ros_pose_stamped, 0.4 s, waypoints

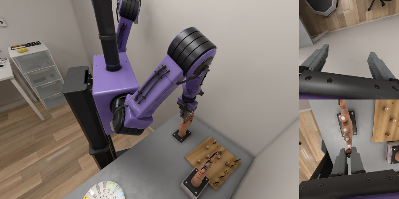R 388 -112 226, 0 0 -100, 42 -91 0, 13. L 250 500 598, 0 0 -100, 0 100 0, 94. Base. Camera 45 -566 816, 22 72 -66, 96 -28 1
right_pose: {position: {x: 0.3882, y: -0.1117, z: 0.2265}, orientation: {x: -0.977, y: -0.215, z: 0.001, w: 0.000}}
right_gripper: {position: 0.0134}
left_pose: {position: {x: 0.2496, y: 0.4998, z: 0.5976}, orientation: {x: 0.000, y: 1.000, z: 0.000, w: 0.000}}
left_gripper: {position: 0.0940}
base: {forward: 0.0000, left: 0.0000, turn_left: 0.000}

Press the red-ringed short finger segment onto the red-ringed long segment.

right_pose: {position: {x: 0.3898, y: -0.1118, z: 0.1994}, orientation: {x: -0.976, y: -0.216, z: 0.003, w: 0.002}}
right_gripper: {position: 0.0001}
left_pose: {position: {x: 0.2497, y: 0.4998, z: 0.5972}, orientation: {x: 0.000, y: 1.000, z: 0.000, w: 0.000}}
